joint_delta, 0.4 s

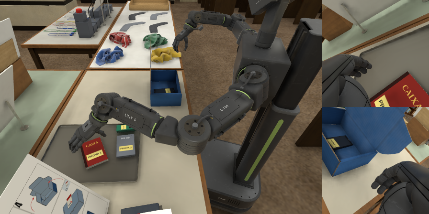R joints 100 79 -88 117 106 -64 -6, 446 -264 157, -7 5 -100, 71 71 -1, 44, tips 13 11 104, 18 68 105, 3 68 105, -11 69 102, -23 70 92. L joints 73 62 -67 75 50 -73 64, 613 496 76, 7 -5 -100, -67 -74 -1, 81, tips 12 20 98, 18 -99 99, 3 -99 100, -10 -100 97, -24 -96 80. Torso joints 565. Base. Camera 210 841 642, 24 -72 -65, -95 -32 1

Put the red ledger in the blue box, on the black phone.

R500500500500500500500501t500499500i500501500m500500500r500500500l500500500 L451493492492483552523500t500500500i500500499m500500500r500501500l500499500 B500500500
